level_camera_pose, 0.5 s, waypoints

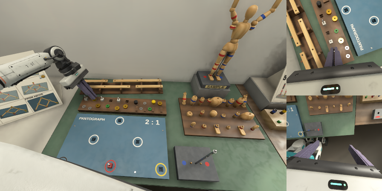R 387 265 30, 0 100 0, 96 0 -28, 128. L -278 511 425, 36 93 -11, -28 0 -96, 5. Base. Head 16 50. Camera 565, 0 76 65, 100 0 0
R597566257500600500596500472128 L431628356536593489472500404005 B500500500 E500500

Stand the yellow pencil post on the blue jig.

L433612354536593489472500404000
